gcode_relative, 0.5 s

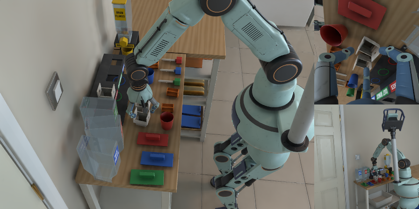R 466 64 917, -2 -10 -99, 99 -16 0, 68, tips 0 -42 147, 36 21 146, -37 21 146. Base. Camera 317 843 1878, 7 -64 -76, -99 -10 -1

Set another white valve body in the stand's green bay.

G91 G1 X0.3 Y1.3 Z-25.8 A0.0 B0.0 C-0.5 S67.1
